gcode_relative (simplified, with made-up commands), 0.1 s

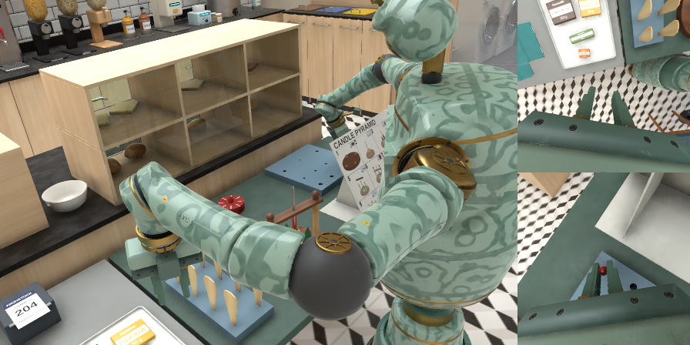R 252 -680 89, -47 -16 -87, -30 95 -1, 12. L 460 405 323, 5 -7 -100, -82 -58 0, 30. Base. Camera 129 901 853, 27 -84 -48, -96 -27 -7

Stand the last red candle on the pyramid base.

T1 G91 G1 X4.5 Y7.4 Z16.6 A0.0 B0.0 C0.0 S0.3
